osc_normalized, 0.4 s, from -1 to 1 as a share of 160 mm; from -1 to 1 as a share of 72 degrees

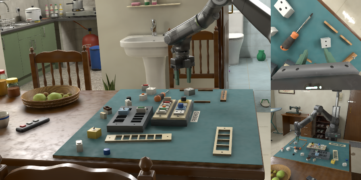R 563 -472 91, 1 0 -100, -79 -62 0, 56. Base. Camera 413 1401 573, 20 -94 -26, -98 -19 -7

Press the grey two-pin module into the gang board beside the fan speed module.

[-0.136, -0.207, -0.100, 0.007, 0.002, 0.048, -0.01, 0.000, 0.000, 0.000]
